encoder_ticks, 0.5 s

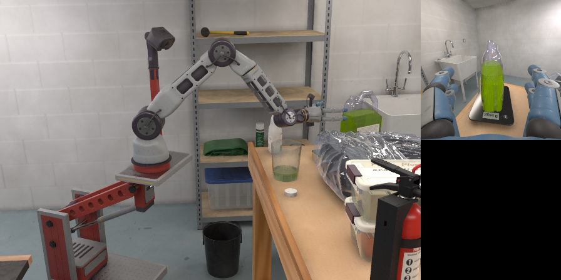R joints -20 42 101 -34 -58 109, 969 386 212, 67 75 0, 75 -67 1, 126, tips 18 -74 146, 18 74 146, -18 75 146, -18 -74 146. Torso joints 443. Base. Camera 1203 -1556 702, -37 88 -31, 92 38 -2
1816,2527,3199,1667,1390,3286,126,18,-74,146,18,74,146,-18,75,146,-18,-74,146,443,0,0,2048

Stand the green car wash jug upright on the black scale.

1820,2515,3208,1660,1391,3290,126,18,-73,146,18,73,146,-18,74,146,-18,-74,146,443,0,0,2048
